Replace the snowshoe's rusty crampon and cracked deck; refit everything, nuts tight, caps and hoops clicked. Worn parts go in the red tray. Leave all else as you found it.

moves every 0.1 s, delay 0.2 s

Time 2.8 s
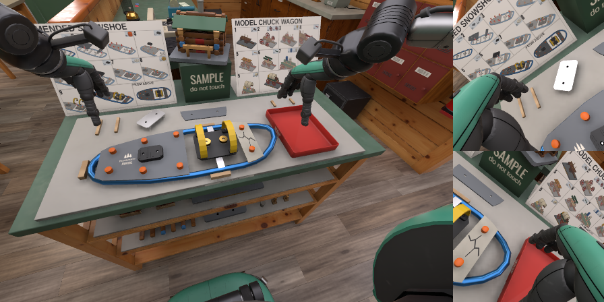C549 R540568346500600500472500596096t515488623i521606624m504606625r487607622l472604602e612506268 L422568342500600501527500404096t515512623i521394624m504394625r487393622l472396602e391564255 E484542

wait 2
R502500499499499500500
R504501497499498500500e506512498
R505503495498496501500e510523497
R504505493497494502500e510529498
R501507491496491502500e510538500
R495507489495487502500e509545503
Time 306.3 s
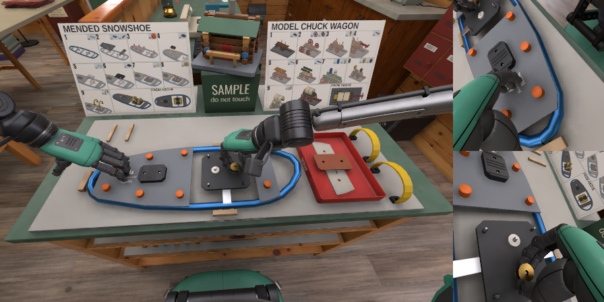C551 R502601318500600499430501572017t513530624i525560625m506563625r490542556l478542551e598525286 L411602311476597500403477494096t515529614i521378614m504377615r487377611l471381590e369527239 E497543

R501501503501556499500t504527489r499501500e461510527
R501501503501557498500
R501501503500557498500e449510526
R501501502500557498500e449510522
R501501502500556498500e448497517
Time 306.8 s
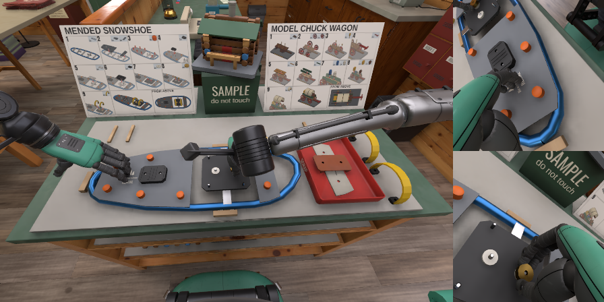C551 R502602318499600500520501598017t513530624i525560625m506563625r490543556l478542551e580533299 L411602311477597500403477494096t515529614i521378614m504377615r487377611l471381590e369527239 E497543

R501500501500556498500e449481512
R501500501499557498500e451470507
R501500501499557499500t507528489e459475503
R501499501500543499500
R501499500499522499500e489497500 Lm500505503
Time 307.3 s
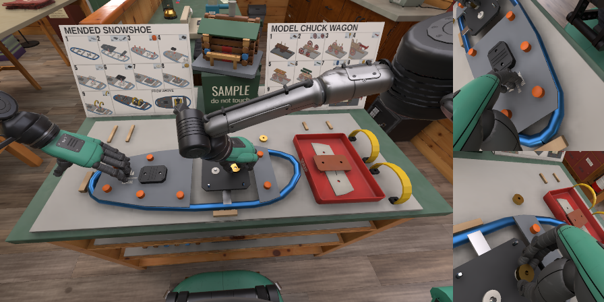C551 R502602318499600500593501536017t511530624i525560625m506563625r490543556l478542551e557525304 L411602311477597500403477494096t515529614i521378614m504377615r487377611l471381590e369527239 E497543

hold
hold
Rt509527490
R501500500500499500500t504513497i498494498m500494498
Rt499500500i499500500m500500501
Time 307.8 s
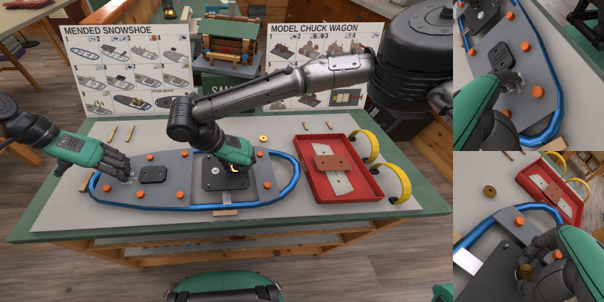C551 R502602319500600500598500518017t512530624i525560625m506564625r490543556l478542551e554524304 L411602311477597500403477494096t515529614i521378614m504377615r487377611l471381590e369527239 E497543

R500500500499499500500t499499500i500501500m500501500
R500500500499495500500t500499500i500502500m500502500
R500500500499479500500t500499500i500502500m500503500
R500500500500462500500t500498500i500503500m500504500 Lm500504504
R500500500500451500500t502496500i500508500m500505500r500500503l500499501e519482495
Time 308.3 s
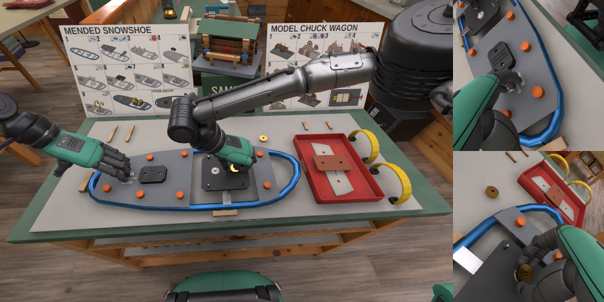C551 R502602318500600499595500530023t511526624i525562625m506566626r490543556l478542551e555523304 L411602311477597499403477494096t515529614i521378614m504378615r487377611l471381590e369527239 E497543

R500500501500448500500t503496499m500503499r500499504l501498505
R500500501499448500500t504498500i499505500r501496505l501498504e532483491
R499500501499448500500t502500500r500498505l501498506e536485488
R500500501499448501500r500501504
R500499501500451501500t500501500r500501503l500500504e542488482 Lm500504503
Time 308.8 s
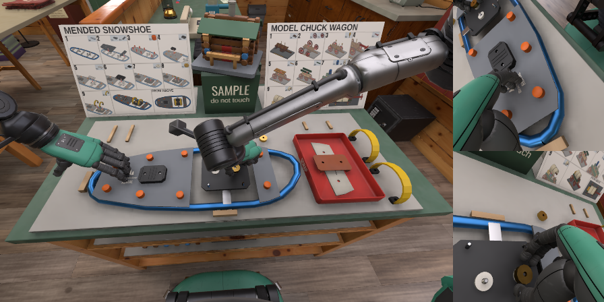C551 R502602318500600499536501593033t515522624i524570625m506570625r490540562l479539556e568515300 L411602311477597500403477494096t515529614i521378614m504378615r487377611l471381590e368527239 E497543

R500500500500468501500r500500502l500500502
Lm500504502
R499500502500498500500r500499501
R499501501
Rt500502500i500498500m500498500r500500501
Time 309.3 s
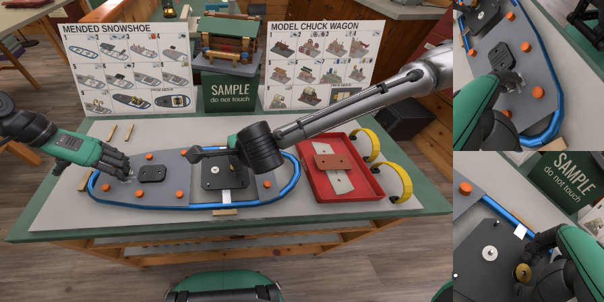C551 R502601318500600500489500599032t515523624i524570625m506570625r490540565l478539559e580511294 L411601310477597500403477494096t515529614i521378614m504378615r487377611l471381590e368527238 E497543

R499500499500501501500t500504500i500495500m500496500
R498500499t500504500
R498500499500502500500t500504500i500495500m500496500
R498500500500505499500t500499500i500495500m500496500
R499500501500521500500i500495500m500496500
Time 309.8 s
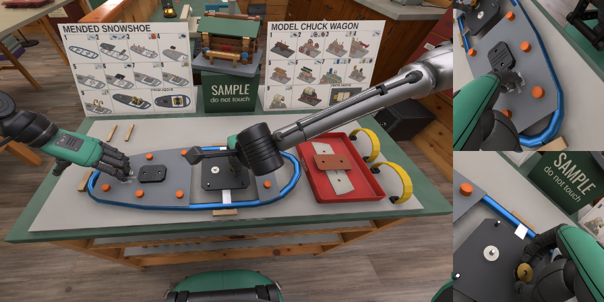C551 R502601317500600500490500600024t515527624i524565625m506566625r490540566l478539559e579511295 L411601310477597500403477494096t515529614i521378614m504378615r487377611l471381590e368527239 E497543

R499500501500538500500i500501500m500496500e468507513
R499501500500549499500t501506499i499497499m500498499
R499500500500552499500t502517496i499493497m499494497r500500497l501501498e460514514
R499501499500553499500t503526492i498487496m499489495 Le501498504
R500500499500553499500t504526491i498486495m499487494r500500497l501500497
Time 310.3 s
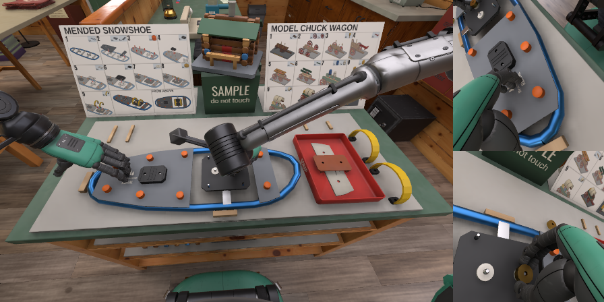C551 R502601318499600500552501586020t514528624i524562625m506564625r490540566l479539559e565516301 L411602311476597500403476494096t515529614i521378614m504377615r487377611l471381590e369527239 E497543

R500500499500553499500t506526491i497485495m500486494r500500497l500500498 Lm500504504
R500500499500549500500t507518495i497489497m500489496r500500497l500500498e481517504
R499500499500531500500t509520494i497488496r500500497l501500498
R499500499500513500500t511523492i497488495m499487494r500500497l501501498
Rt511526490i497486494m499485493l500501498 Lm499504503
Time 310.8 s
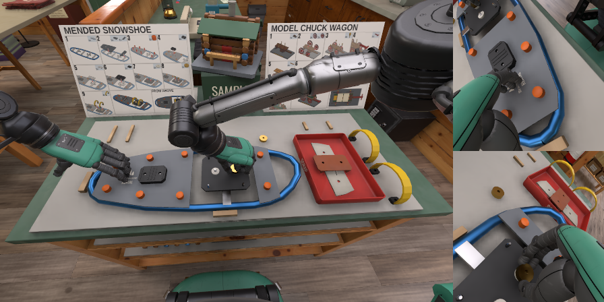C551 R502602318500600500598500520018t509530624i524561625m507564625r490540561l479540555e554525304 L411602311477597500403477494096t515529614i521378614m504378615r487377611l471381590e369527239 E497543

Rt512526491i497486495r500501497l500500498
R499500500l500500498
Rt510519494i497489497m499489496
R499500500499499500500t503507499i499496499m499496499r500500501l500501500 Lm499503503
R499500500499498500500t500499500i500500499m500501500l500500501
R499500500500498500500t500499500i500501500
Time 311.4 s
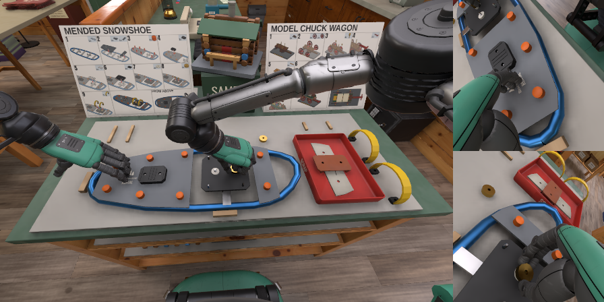C551 R502602318500600500598500517017t510530624i524561626m507564625r490541557l479540552e553525304 L411602311477597500403477494096t515529614i521378614m504378615r487377611l471381590e369527239 E497543

R499499500t500498500i500502500m500502500
R499489501t500498500i500502500m500502500 Lm499503502
R499479502500498500500t501495500i500506500m500505500r500499502l500500501e502481497
R501479503500486500500t503495500i499507499r500500503l501499503e504473495
R502485504499472500500t504496501i499506500r500500504l501498503e511475494
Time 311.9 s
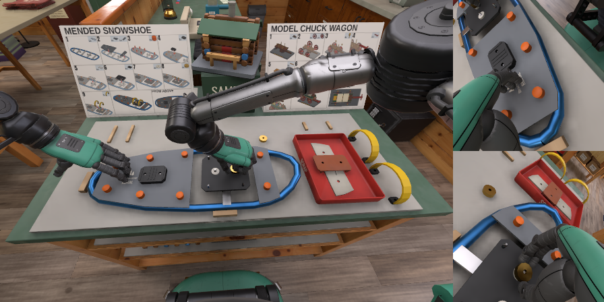C551 R502599318500600500598500519024t509527624i525565625m507567625r490541558l478540553e554522303 L411602311477597500403477494096t515529614i521378614m504378615r487377611l471381590e369527239 E497543

R504490506499464500500t504498501m499501500r500500504l501498503e520479493
R506491509500462500500r500500504l500499502e526482492
R508493512500461500500r500500502l500500502e534487491
R510494514499461500500r500500502e539496490
R511495516499462500500l500500501e545498487
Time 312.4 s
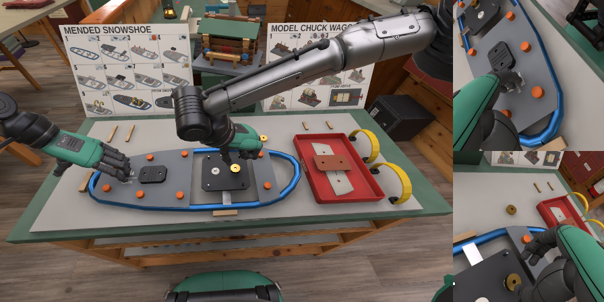C551 R504592321500600500575500567034t514522625i524572625m506571625r491540564l479538557e564511300 L411602311477597499403477494096t515529614i521378614m504377615r487377611l471381590e369527239 E497543

R513497517500462501500l500501501e546497482
R514497519500462501500 Lm500503503
R514498521500461501500
R515500522500461501500l500500501
R517503523500462501500e539509475
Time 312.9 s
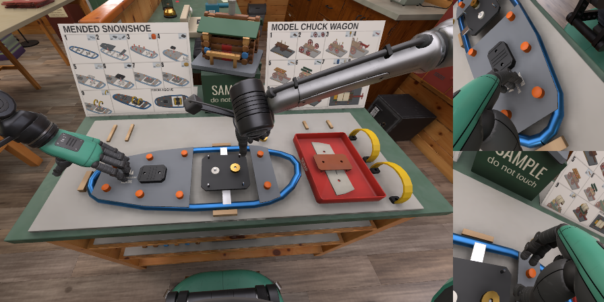C551 R510589329500600499515501599034t514522625i524572625m506571625r491540566l479539559e588511290 L411601310477597500403477494096t515529614i521378614m504377615r487377611l471381590e368527238 E497543

R517505523500462501500e532509477
R516506523500462501500e524511482
R516509522499464501500e517513488 Lm500503503
R515508522500468501500
R513509520500470501500e506516499
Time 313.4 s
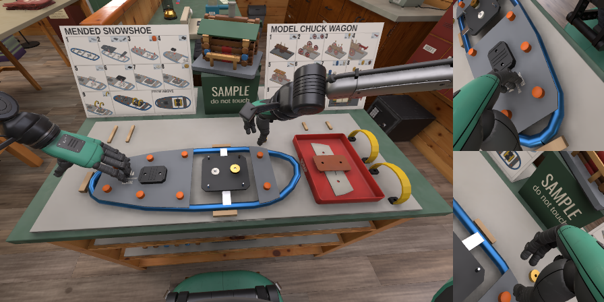C550 R518592340501600499449501586034t514522625i524572625m506571625r491540566l479539560e602517281 L411602311477597500403477494096t515529614i521378614m504378615r487377611l471381590e369527239 E497543

R512511519500469501500e504528503
R512513518500468500500e501534506
R513515519500466500500e493533512
R512516517500467501500e487527515
R506511511500478501500
